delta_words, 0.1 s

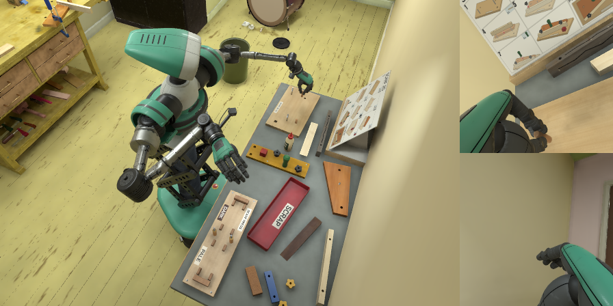R 52 894 585, 65 57 -50, -5 -63 -78, 96, tips 15 -12 123, 21 106 124, 4 106 125, -13 107 122, -28 104 102. L 429 1287 1386, -1 100 -1, -97 -1 23, 3, tips 14 -35 125, 23 -51 126, 6 -54 125, -10 -43 56, -22 -42 51. Base. Camera 1375, 0 81 59, 100 0 0

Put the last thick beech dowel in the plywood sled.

R right 0r500500500 L right 24 down 11 away 18 ccw 7 close 3t504487496i499503498m499503498r500500500l500500500
